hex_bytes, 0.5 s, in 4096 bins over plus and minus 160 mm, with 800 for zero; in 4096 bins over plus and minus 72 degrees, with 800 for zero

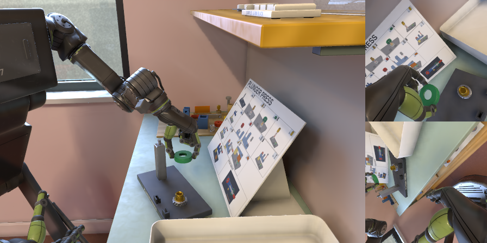R -270 402 497, 6 -17 98, 44 89 13, 96, tips 15 -12 123, 21 106 124, 4 106 125, -13 107 122, -28 104 102. L -8 376 704, -1 100 1, -100 -1 6, 28, tips 15 -17 124, 16 -75 125, 7 -45 62, -10 -42 56, -22 -42 51. Base. Camera 504, -1 37 93, 100 3 0

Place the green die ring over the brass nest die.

7FF8007FB800800800000800800800800800800800800800800800800800800800B3E85DA6D800805886DC680E8097FF800800800800800800800800800800800800800800800
